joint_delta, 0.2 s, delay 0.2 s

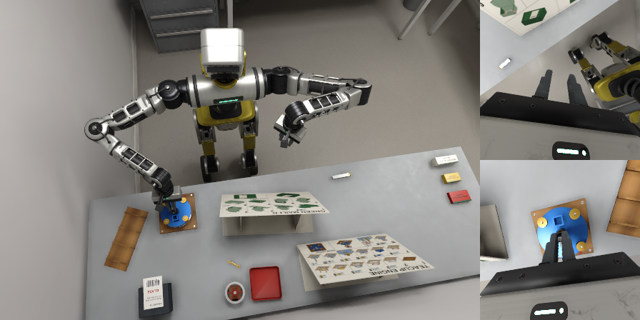R joints 85 71 -98 120 65 -67 55, 437 -300 125, 35 -1 -94, -2 -100 1, 9. L joints 117 59 -84 130 120 -102 30, 290 201 327, 0 0 -100, -71 -70 0, 31. Torso joints 453. Base. Camera 725 -71 1329, -36 7 -93, 16 99 2

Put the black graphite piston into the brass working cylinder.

R487497496495487512505491 B500500500
